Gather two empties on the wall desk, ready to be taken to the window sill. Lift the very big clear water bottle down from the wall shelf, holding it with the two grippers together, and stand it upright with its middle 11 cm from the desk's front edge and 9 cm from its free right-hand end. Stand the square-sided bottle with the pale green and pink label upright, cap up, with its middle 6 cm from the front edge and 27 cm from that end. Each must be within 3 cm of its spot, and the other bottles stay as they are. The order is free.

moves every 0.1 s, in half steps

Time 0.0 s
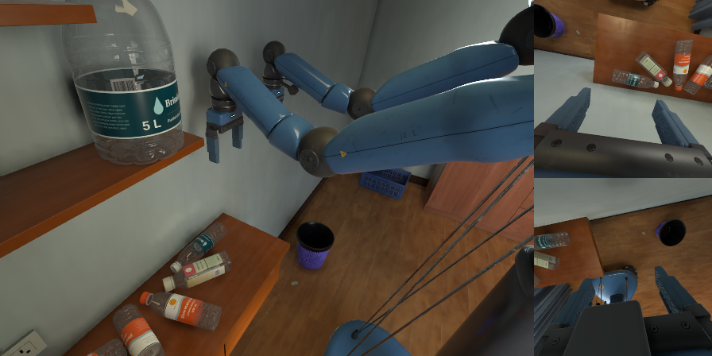C534 R508596481500600499550500587094e574562442 L477594418500600500449500414094e531561364

R500500500500500500484 L500500500500500500484
R496494493503496501500 L502502495500502504500
R487488482508492503500 L505504488501506511500
R478480468516488506500 L511508477499512521500
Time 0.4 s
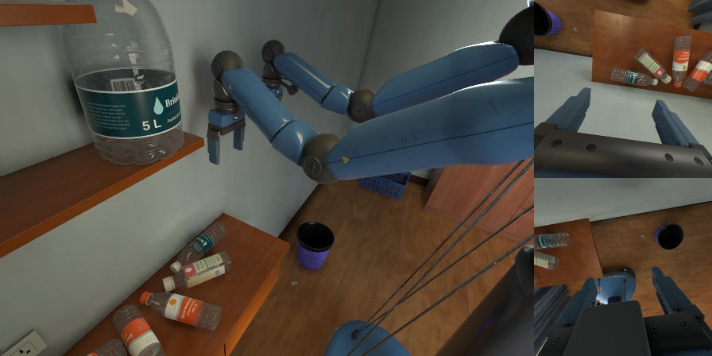C534 R507595479499600502547499588085e574562441 L477595417496600500448498415094e533564363

R468472458523482506500 L517508463498516528500
R459462444529476508500 L522502445496520533500
R450454433535470512500 L525492428495526540500
R446452426537468513500 L520480414492528544500
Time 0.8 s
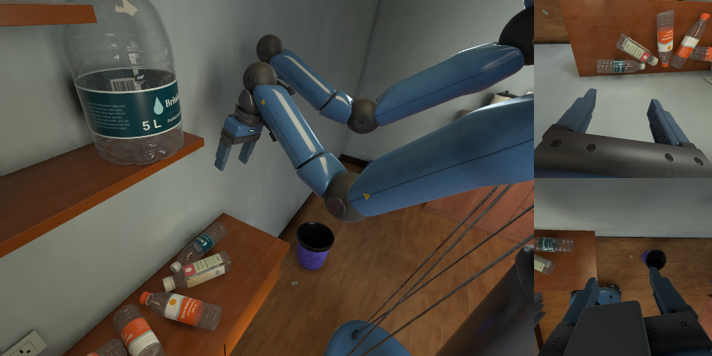C534 R496586466488596526529479593078e571566429 L482595403467594501436478426078e545580354

R448450425537468513500 L513468407492528544500
R452448424537468513500 L503458405492528542500
R455446422538468515500 L489450405489526541500
R460444422538466515500 L478444409488526539500
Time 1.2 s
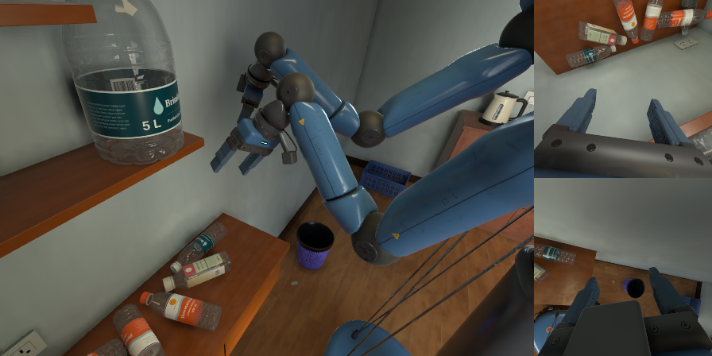C534 R487576451472585544512457590078e570569415 L482587385442582505433456440078e557592339

R465444419538466515500 L472438411489524537500
R469442417537468516500 L467434414488522535500
R473442413537468516500 L461430419488522535500
R478440413538468515500 L457428425489522537500
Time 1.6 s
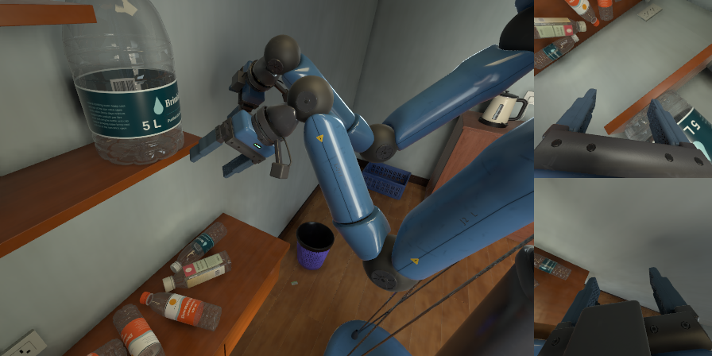C534 R479562430447563557496431572078e573573402 L474570364422561512440432459078e561595329

R479440412538470515500 L456428428487522537500
R483440410538470515500 L452426430485520538500
R485440410538470515500 L447424432485520538500
R485442410538470515500 L447424437485522538500
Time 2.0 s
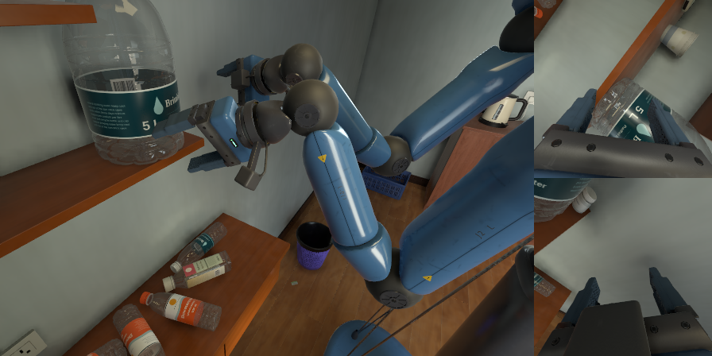C534 R475549410428539558491412547078e578576391 L463554349410539521457413476078e559596322

R487444410539470516500 L444424440484524541500
R489450419539472516500 L447430450483524542500
R490458429538474515500 L451438459484522541500
R492468448535478512500 L462452472487520537500
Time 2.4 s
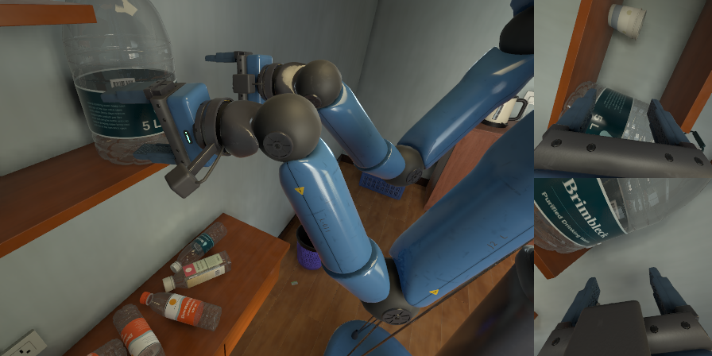C534 R473539394415517551494403521078e583578385 L452541339407517532479403491078e554595315

R496478469530482512500 L473468486489518532500
R497488484525488510500 L482482500492514524500
R500494496519492506500 L489490505494510519500
R500498500511496504500 L496496506496506511500
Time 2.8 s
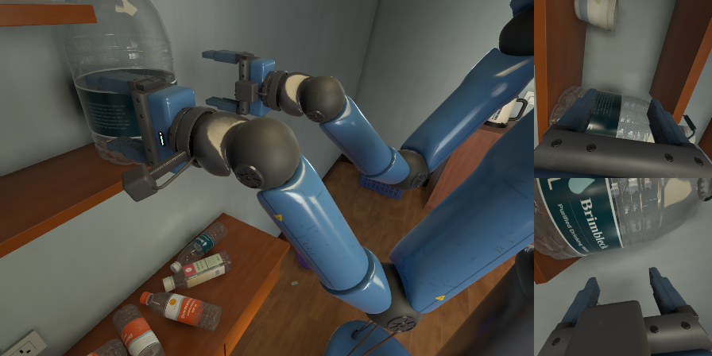C534 R472536390410501543499400500078e587582386 L448536338409501542499400500078e554595312

hold
hold
R498500501 L498500501500500500500
R485500510 L489500514
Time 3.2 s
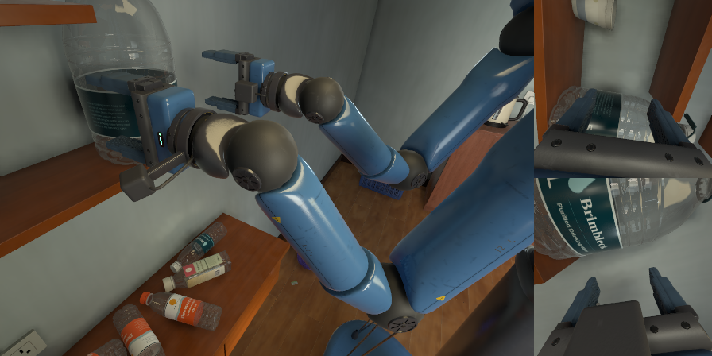C534 R472536390410500543500400500078e587582386 L447536338410500543500400500078e554595312

R469500518 L476502529
R449500527500498500500 L457502539
R436502533 L441500538
R435502532 L437500535
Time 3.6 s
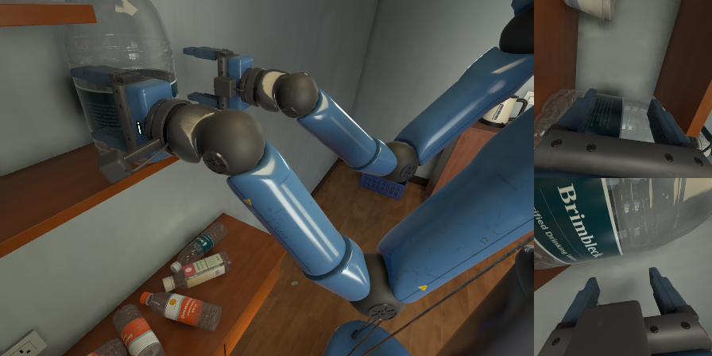C534 R462536395410500543500400500078e581578388 L439536345410500543500400500078e548593315

R444500527 L443500530
R453498518 L457500526500498500500
R460498509 L471498527
R469498495 L485498529
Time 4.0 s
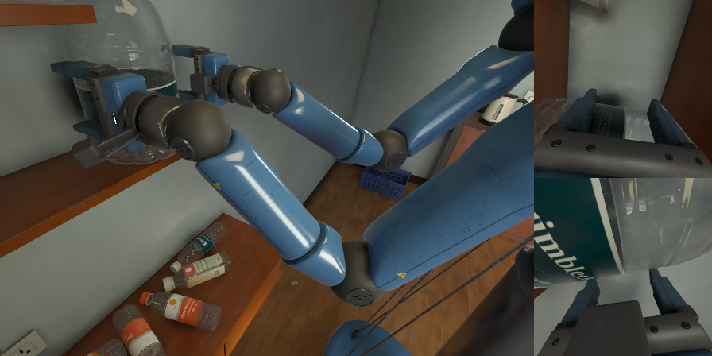C534 R449536400410500543500400500078e574572390 L428536352409500542500400500078e541589318

R479498484 L496498529
R487500482 L503500521
R492500488 L507500514
R496500487
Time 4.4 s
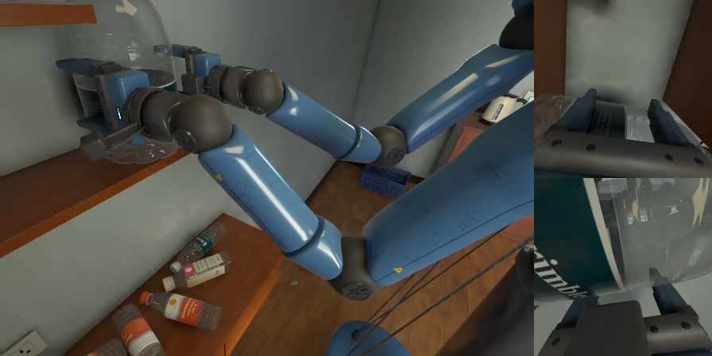C534 R447536398410500543500400500078e571568389 L428536356409500541500400500078e540588320

L506500513
hold
hold
R513488489 L520486508
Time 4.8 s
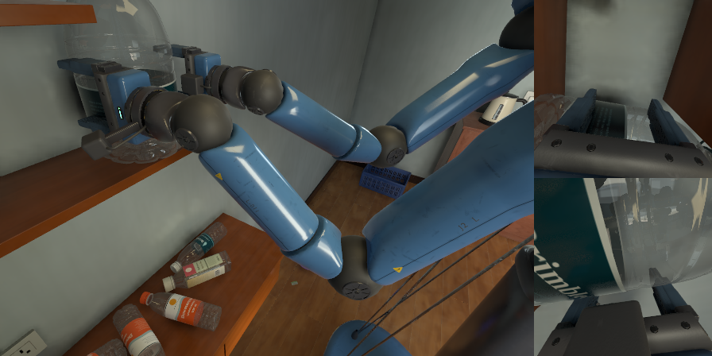C534 R447536397410500543500400500078e571568389 L428536356409500541500400500078e540588320

R531476487 L538476504
R557478479 L563478496
R578486477 L584486495
R589492499 L595490516
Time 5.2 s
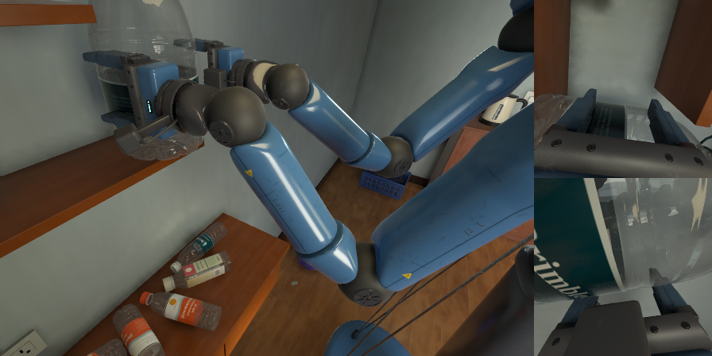C534 R458533396410500543500400500078e577574388 L439533354409501541499400500078e545591319

R589494528 L595492545
R582498554 L588496571
R572500570 L577498585
R565500575 L571500590500504500500
